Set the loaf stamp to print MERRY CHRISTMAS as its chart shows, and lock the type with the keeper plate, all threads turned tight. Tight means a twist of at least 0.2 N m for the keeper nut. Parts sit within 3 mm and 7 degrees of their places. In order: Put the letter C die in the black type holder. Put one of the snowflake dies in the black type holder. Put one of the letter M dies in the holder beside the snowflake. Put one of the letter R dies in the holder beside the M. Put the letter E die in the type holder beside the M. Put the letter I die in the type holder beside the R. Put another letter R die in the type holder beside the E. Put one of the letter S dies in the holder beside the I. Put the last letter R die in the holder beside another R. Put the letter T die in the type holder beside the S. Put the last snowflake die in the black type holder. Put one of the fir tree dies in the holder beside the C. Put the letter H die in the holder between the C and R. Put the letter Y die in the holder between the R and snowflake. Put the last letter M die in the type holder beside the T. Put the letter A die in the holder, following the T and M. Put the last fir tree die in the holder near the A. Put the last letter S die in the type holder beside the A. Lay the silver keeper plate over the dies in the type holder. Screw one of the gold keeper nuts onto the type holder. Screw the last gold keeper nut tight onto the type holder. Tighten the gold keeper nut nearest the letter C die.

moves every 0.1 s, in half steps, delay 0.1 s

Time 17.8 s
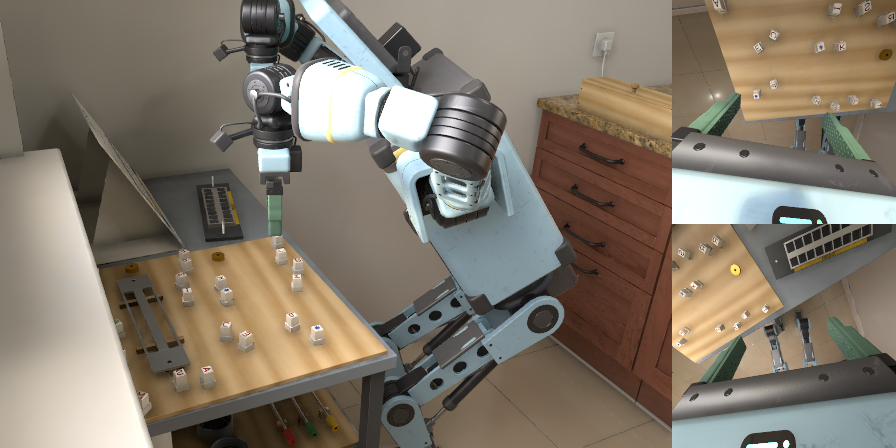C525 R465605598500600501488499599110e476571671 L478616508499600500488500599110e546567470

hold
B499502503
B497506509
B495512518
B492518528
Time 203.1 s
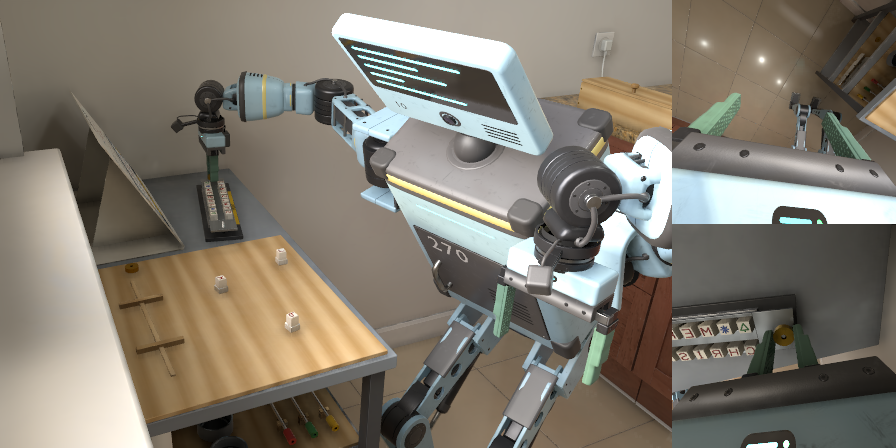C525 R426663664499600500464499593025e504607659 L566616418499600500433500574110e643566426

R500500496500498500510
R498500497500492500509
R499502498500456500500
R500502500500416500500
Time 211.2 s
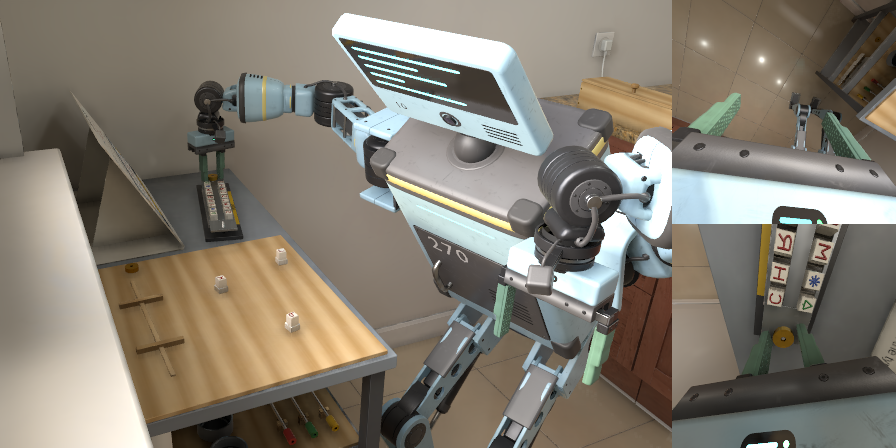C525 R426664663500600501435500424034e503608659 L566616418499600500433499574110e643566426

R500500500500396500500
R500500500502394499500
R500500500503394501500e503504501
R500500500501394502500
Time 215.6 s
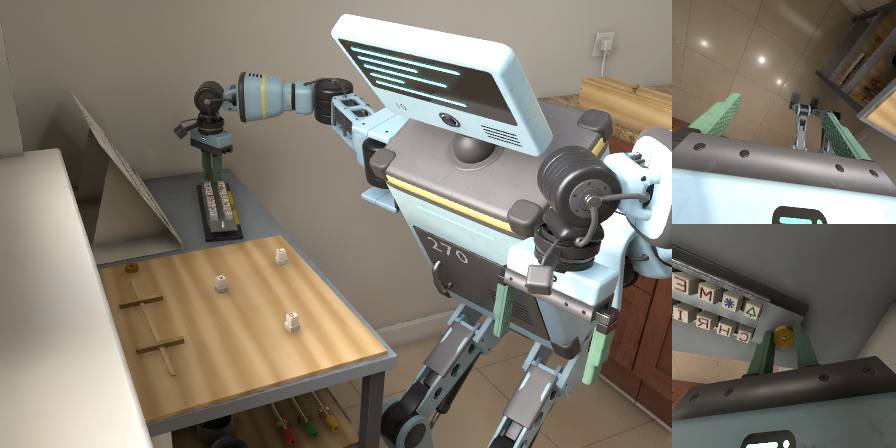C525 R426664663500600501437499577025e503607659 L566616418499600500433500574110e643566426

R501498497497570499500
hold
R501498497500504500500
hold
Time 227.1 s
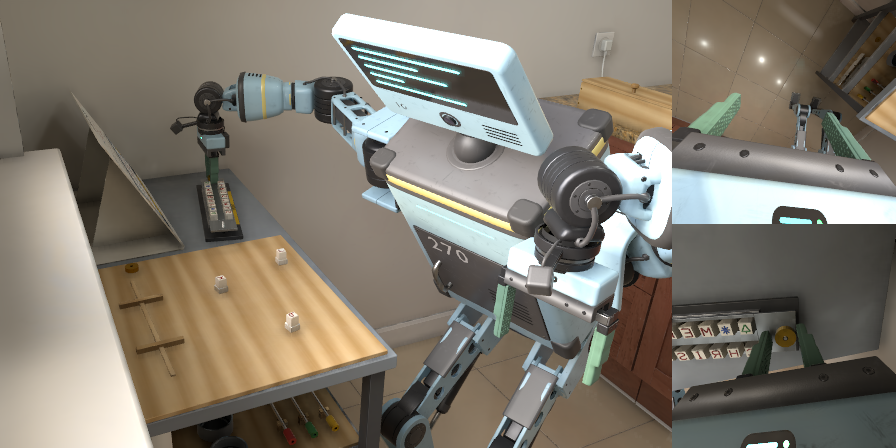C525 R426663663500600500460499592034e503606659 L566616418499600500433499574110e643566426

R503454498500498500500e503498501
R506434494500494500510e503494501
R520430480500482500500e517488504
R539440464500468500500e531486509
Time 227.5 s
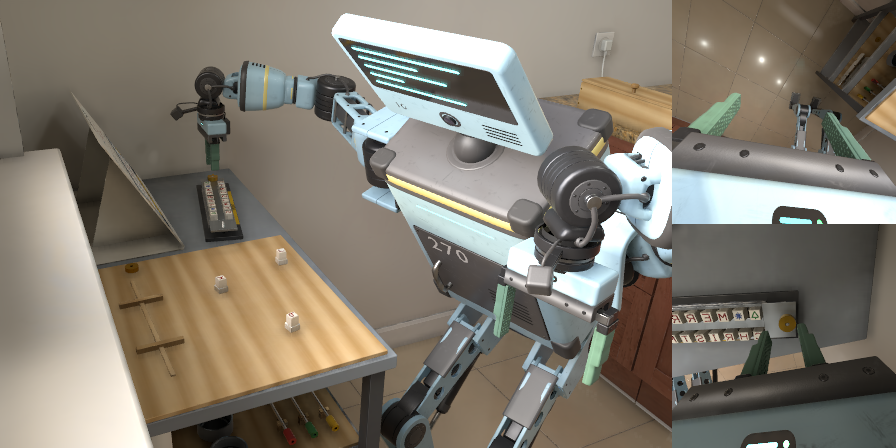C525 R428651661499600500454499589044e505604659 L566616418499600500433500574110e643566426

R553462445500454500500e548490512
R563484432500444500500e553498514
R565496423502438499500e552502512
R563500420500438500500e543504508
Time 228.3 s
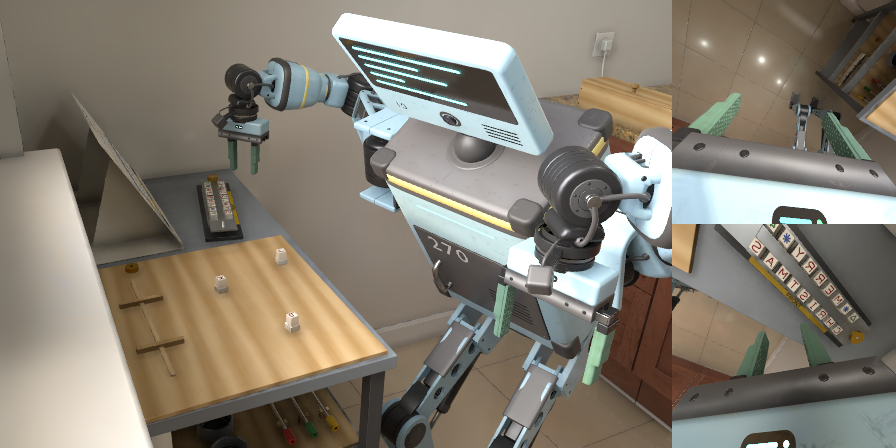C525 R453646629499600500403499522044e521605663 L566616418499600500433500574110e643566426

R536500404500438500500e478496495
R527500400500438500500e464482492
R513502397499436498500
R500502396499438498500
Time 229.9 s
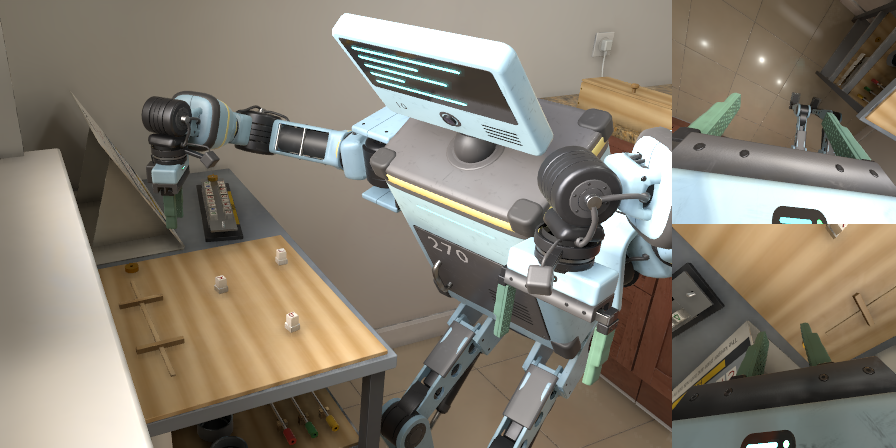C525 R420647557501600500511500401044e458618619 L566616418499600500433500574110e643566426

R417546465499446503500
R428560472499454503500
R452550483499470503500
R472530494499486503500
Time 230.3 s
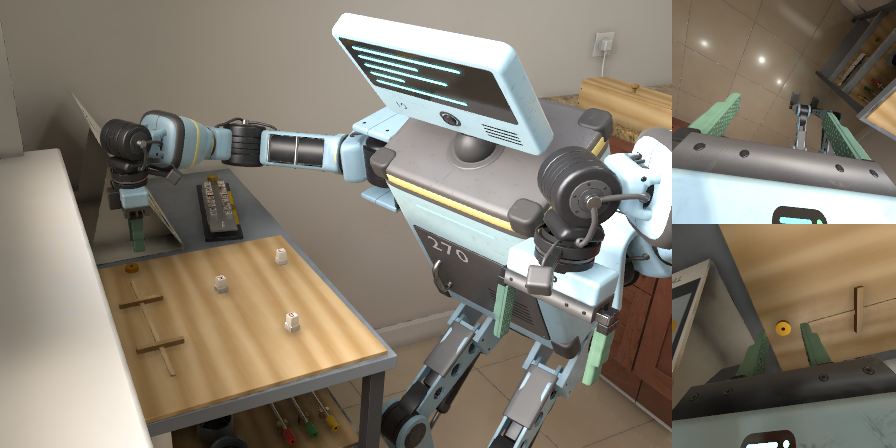C525 R405658550501600500543499410044e453621608 L566616418499600500433500574110e643566426

R488512500
R497504502501500502500
hold
hold
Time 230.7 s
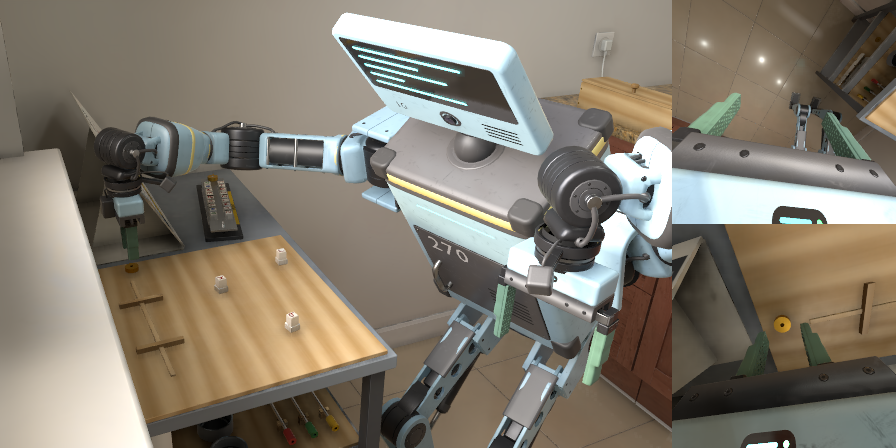C525 R404659550500600500545500411044e453621607 L566616418499600500433499574110e643566426

R498512501
R497524502
R497536502
R498542501500502500500
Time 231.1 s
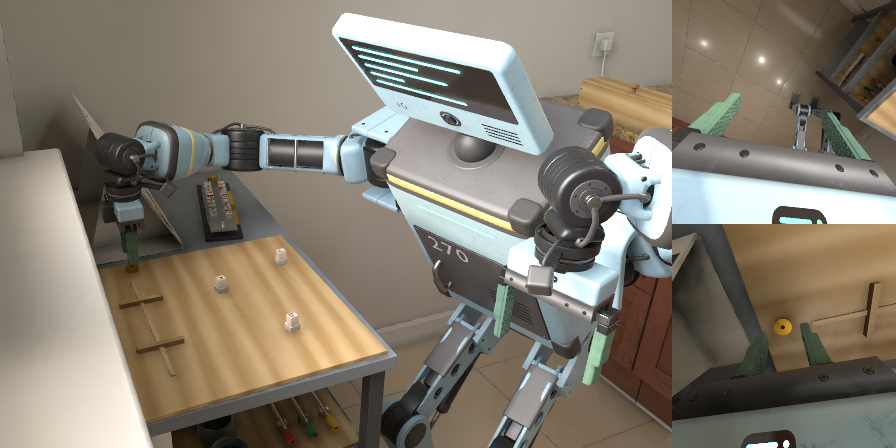C525 R403664551500600500545500411044e453623608 L566616418499600500433499574110e643566426

R498534501
R500522500500500500460
R500510500498500501460
R500504500500500500464
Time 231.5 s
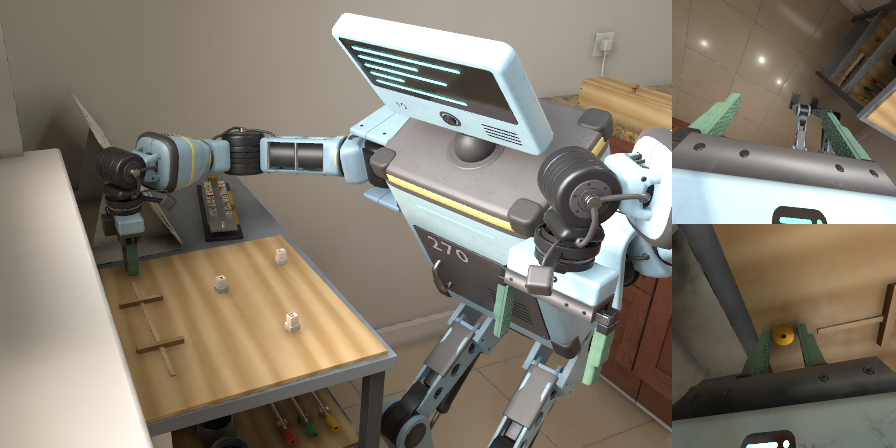C525 R403669551500600500545500411026e454624609 L566616418499600500433499574110e643566426

R500500500500500500500
R500500500
R500492500
R501478502
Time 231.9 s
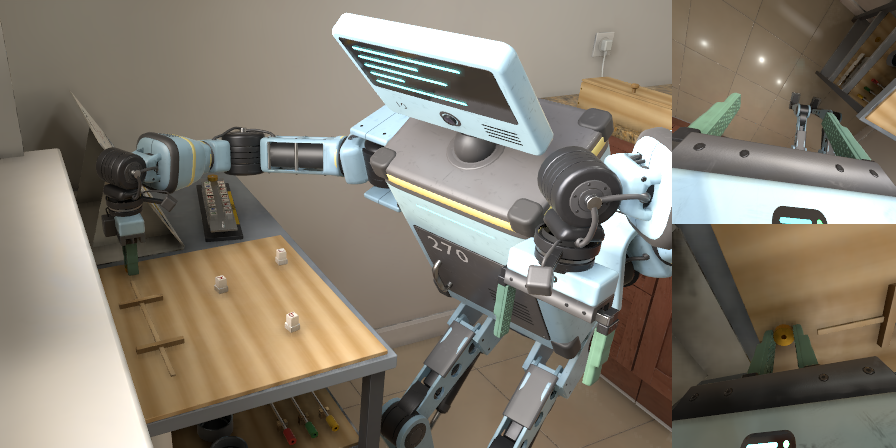C525 R403669551500600500545500411025e454624609 L566616418499600500433499574110e643566426

R503454501
R506440501500502500500
R520448502500512500500
R541466505500524500500
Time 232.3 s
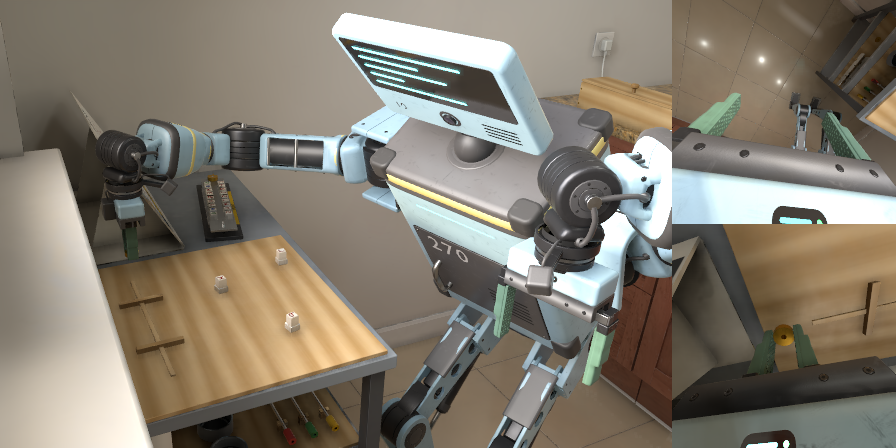C525 R405658551499600500541500409025e453621609 L566616418499600500433499574110e643566426

R567482512499538498500
R588494520501552497500
R600500534501560497500
R598502547499560498500
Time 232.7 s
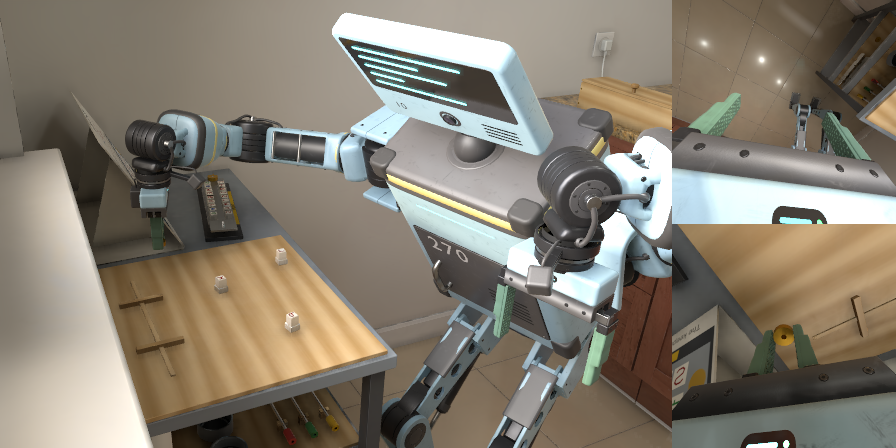C525 R423656556499600500506500400025e459620622 L566616418499600500433499574110e643566426

R587502563499562498500
R575500578499562498500
R559500590499562498500
R543500598499562498500e586464580
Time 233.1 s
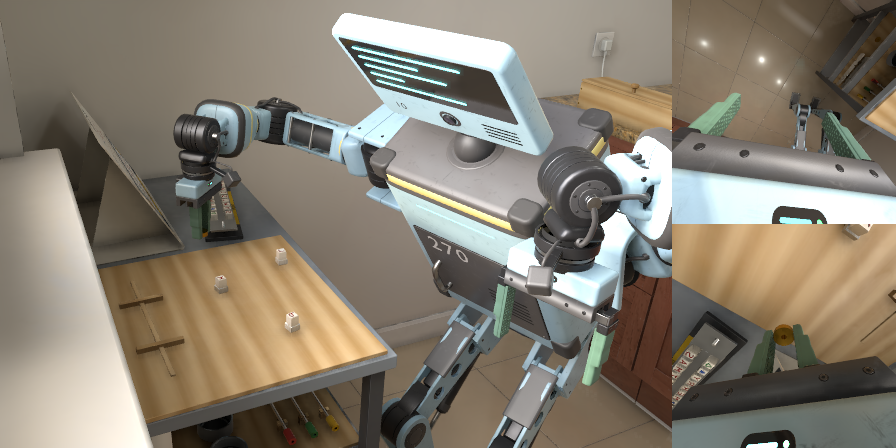C525 R439656572499600500461499408025e474612641 L566616418499600500433499574110e643566426

R527502603501560497500e589468569
R515504599499556498500e585470555
R507510578499544498500
R501514554500532500500
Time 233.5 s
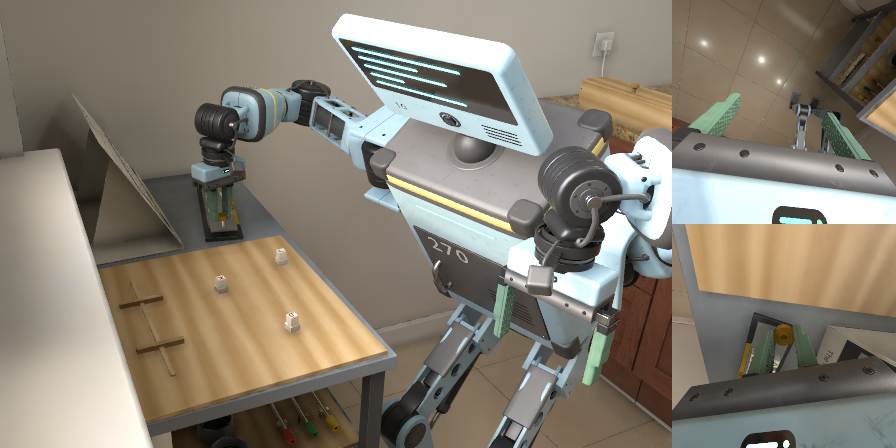C525 R443657592500600499427499431025e491605653 L566616418499600500433499574110e643566426

R498516527502516499500
R498512511
R499506503
hold
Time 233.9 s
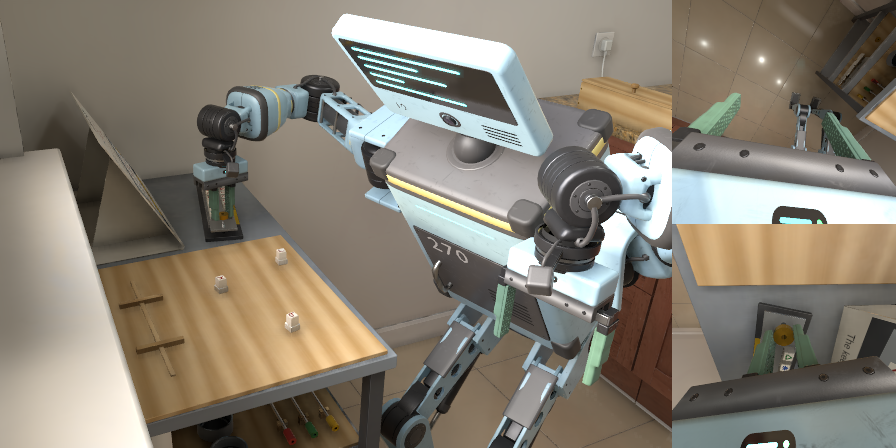C525 R443660596500600500423500437025e494604654 L566616418499600500433499574110e643566426

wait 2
R499502498
R501504497
R502508499
R502508499
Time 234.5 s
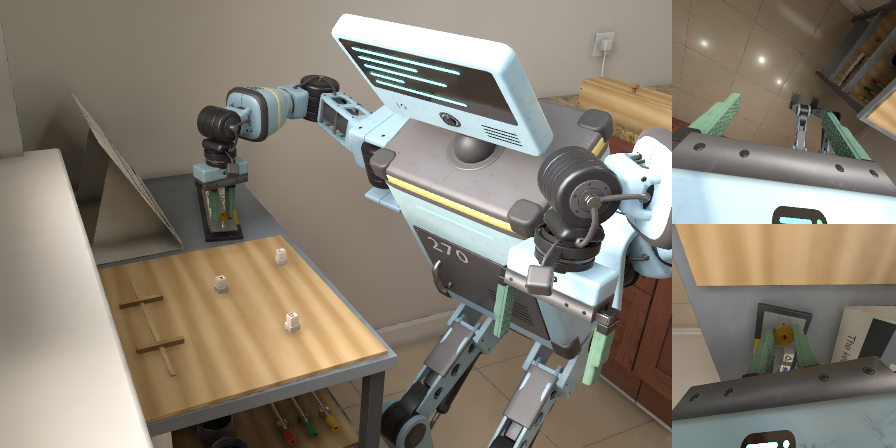C525 R443660596500600500423500436025e494604654 L566616418499600500433499574110e643566426

R500508500
R500508500
R500508500
R500508500
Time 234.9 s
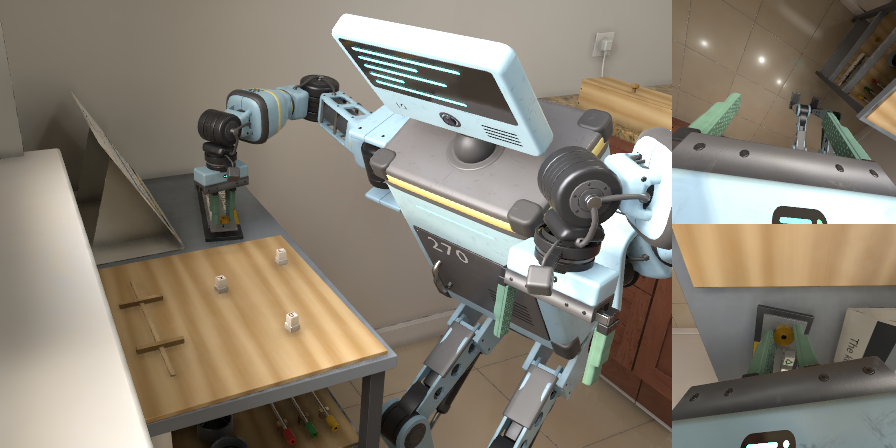C525 R443662596500600500423500436025e494604654 L566616418499600500433499574110e643566426

R500506500
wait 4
R501502502
hold
hold
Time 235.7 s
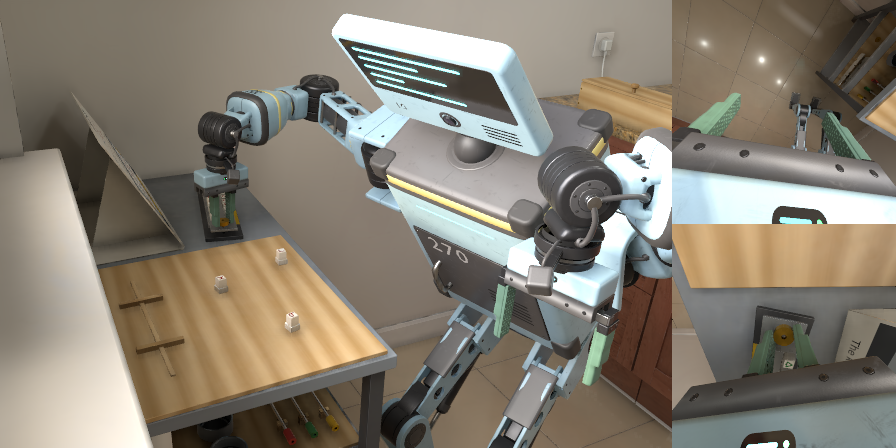C525 R443663596500600500423500436025e494604654 L566616418499600500433499574110e643566426

R500500500
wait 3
R501500502500536500506
R501502502500570500500
R501502502500582500500
R501502502499584498500e500502500
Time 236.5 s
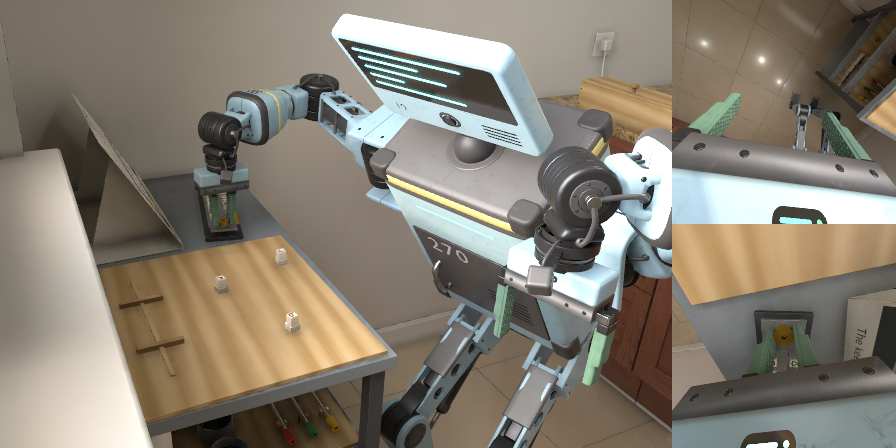C525 R443663596500600500406500465025e494603654 L566616418499600500433499574110e643566426

R501502502499584498500
R500502500500578500510
R500502500500548500509
R501502497500510500500
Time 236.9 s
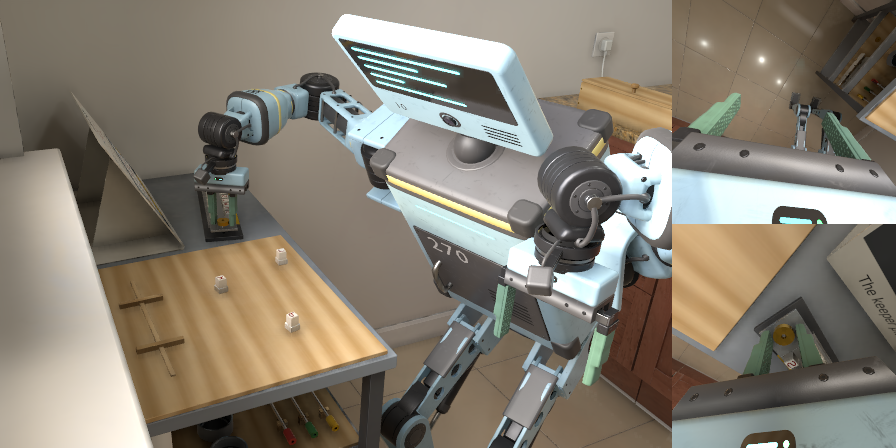C525 R443664596500600500403500523035e494603654 L566616418499600500433499574110e643566426

R502502499500458500500
R500500500500416500500e502508503
R500500500500398500500
R499500498501394502500
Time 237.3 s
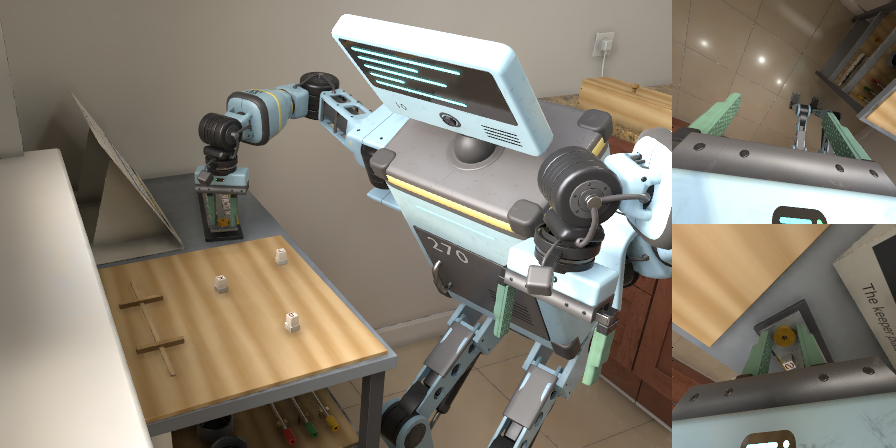C525 R443664596500600500401500484034e494603654 L566616418499600500433499574110e643566426

R500500500501396502500e500504500
R500500500500396500500
R500500500500396500500
R500500500501394502500e501504502
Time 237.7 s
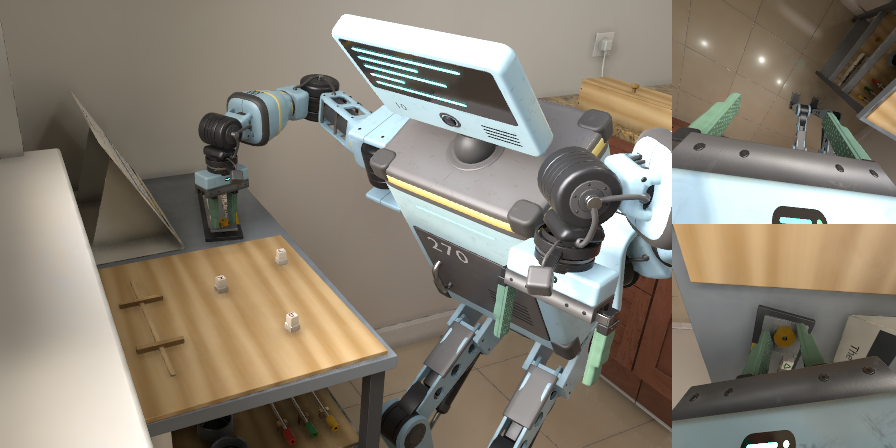C525 R443664596500600500442500419034e494604654 L566616418499600500433499574110e643566426

R500500500501394502500
R500500500501396502500
R500500500501396502500e500506500
R500500500503396501500
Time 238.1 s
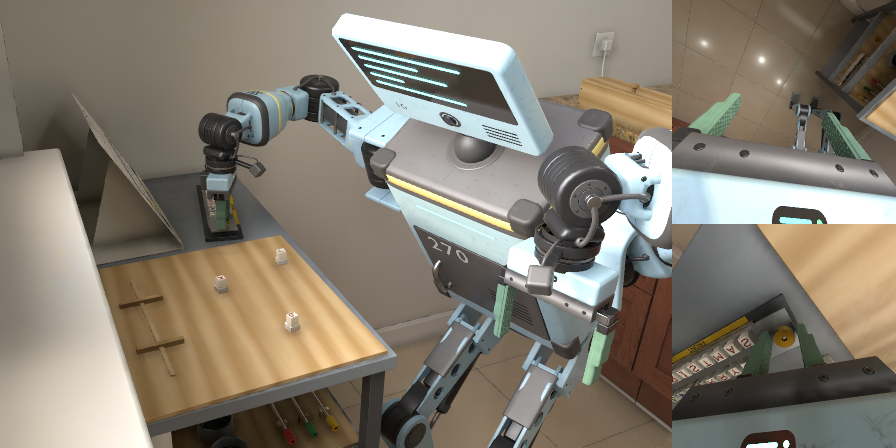C525 R443664596500600500517500402034e494605654 L566616418499600500433499574110e643566426

R500500500502394499500
R500500500500394500500e501504502
R500500500500396500500
R500500500501396502500
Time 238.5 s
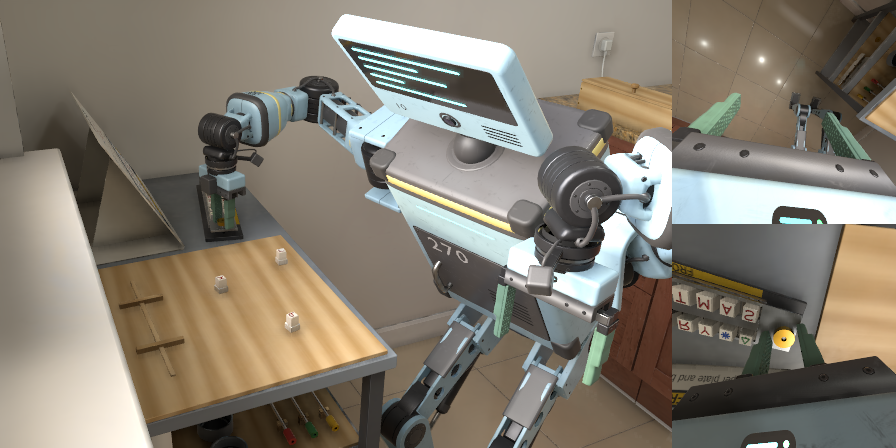C525 R443664596500600500583500444034e494605654 L566616418499600500433499574110e643566426

R500500500501394502500e500504500
R500500500500394500500
R500500500500396500500
R500500500501396502500e500504500
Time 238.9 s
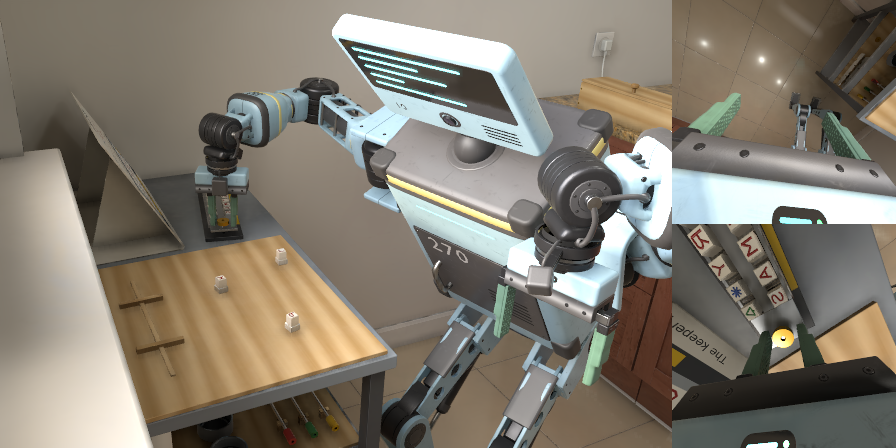C525 R443664596500600500598500519034e494606655 L566616418499600500433499574110e643566426

R500500500501396502500
R500500500500394500500
R500500500502396499500e497504499
R500500500501396502500
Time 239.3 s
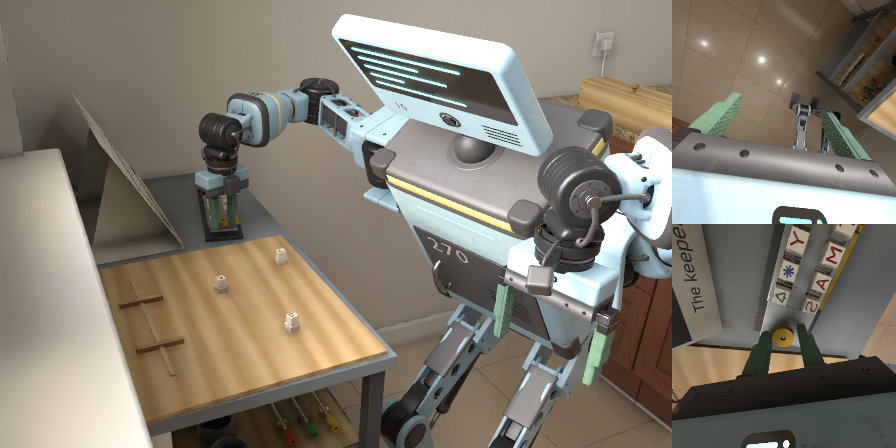C525 R443664596500600500555500583034e494606655 L566616418499600500433499574110e643566426

R500500500501394502500
R501500502503394501500e501504502
R500500500502396499500
R500500500500410500488
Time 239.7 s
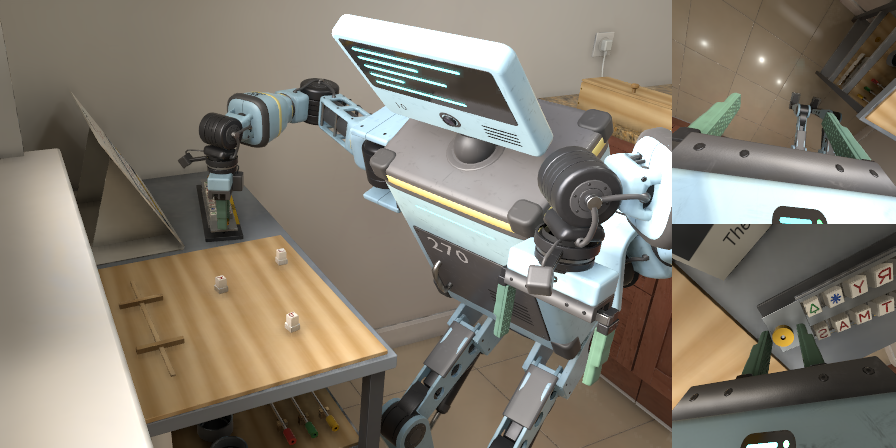C525 R443664596500600500479500598034e494607655 L566616418499600500433499574110e643566426

R500500500500484500500
R500500500500562500500e501502502
R500500500500598500500
R500500500500606500500
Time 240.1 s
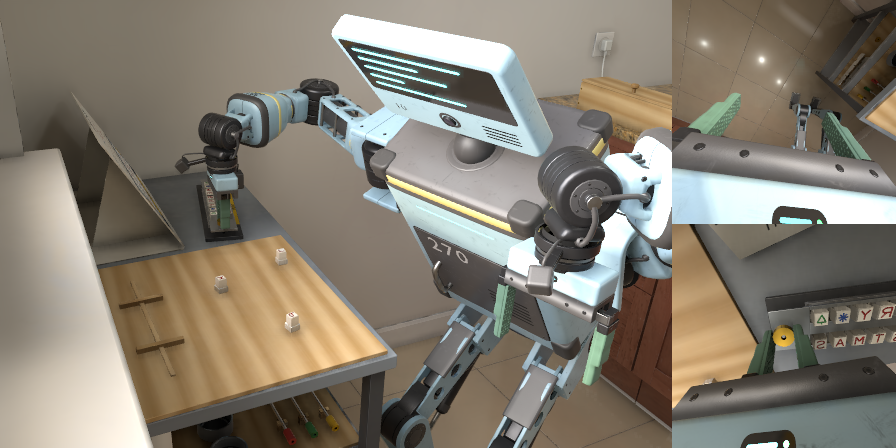C525 R443664596500600500484500599025e494607655 L566616418499600500433499574110e643566426

R498500501499606498496e501500502
R498500501497604499500
R498500501498604501500
R499500503500606500500e500502500
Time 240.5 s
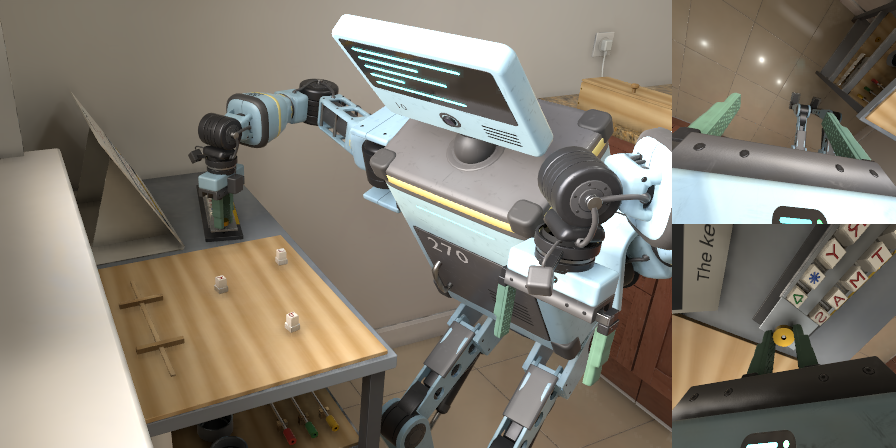C525 R443664596500600500559500581025e493606654 L566616418499600500433499574110e643566426

R499500503499606498500
R499500503499606498500
R499500503500606500500
R501500502500604500500e504498502
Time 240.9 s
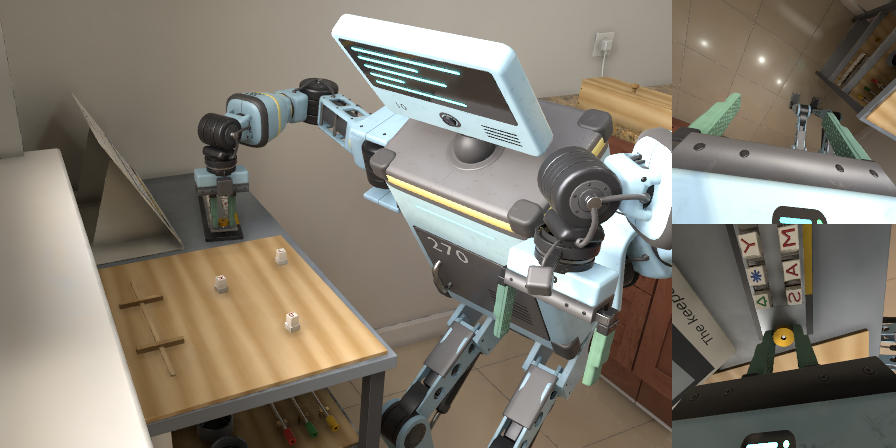C525 R443664595500600500599500514025e493605654 L566616418499600500433499574110e643566426

R502500503500604500500
R502500503500606500500e504500502
R502500503499606498500
R502500503499604498500
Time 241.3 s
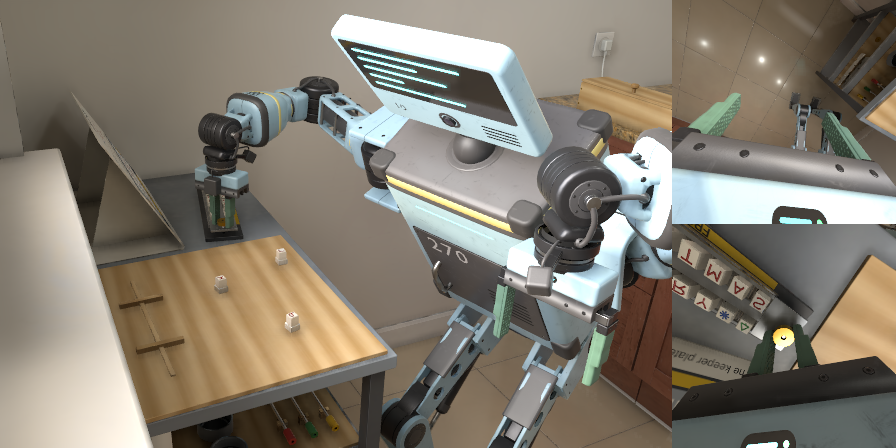C525 R443664595499600500580500440025e494605654 L566616418499600500433499574110e643566426

R504500502501606497500e501498502
R504500502501606497500
R503498501499604498500
R503498501499604498500e500500500
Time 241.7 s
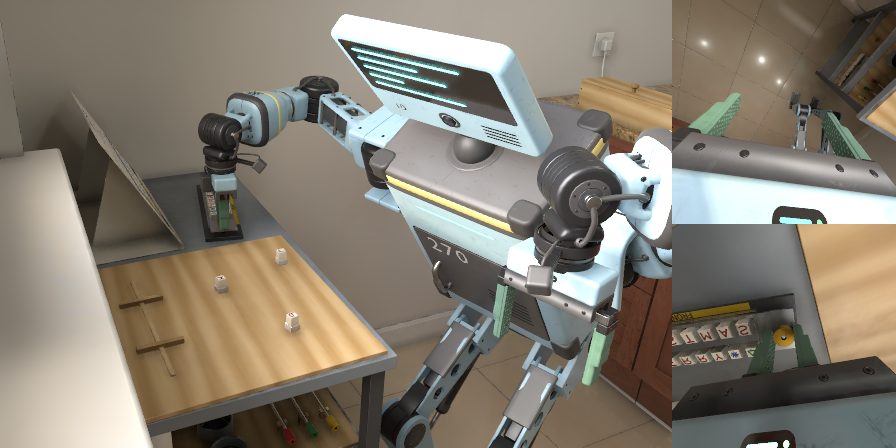C525 R443664596500600500513500401025e494604654 L566616418499600500433500574110e643566426

R503498501499606498500
R503498501499606498500
R503498501499604498500e501500502
R503498501499604498500
